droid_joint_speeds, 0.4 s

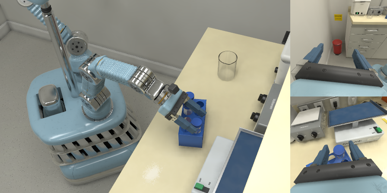R joints 59 2 1 51 7 52 160, 339 -758 1027, 59 -63 -50, -73 -68 1, 64. L joints -10 -39 -18 114 33 58 102, 337 280 973, 72 -64 -27, -69 -70 -18, 94. Torso joints 252. Camera 26 -1467 2042, 14 65 -75, 95 -31 -9

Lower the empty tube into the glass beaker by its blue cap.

[0.00, 0.00, 0.00, 0.00, -0.01, 0.00, 0.00, 0.37, 0.00, 0.00, 0.00, 0.00, 0.00, 0.00, 0.00, 0.00, 0.000]
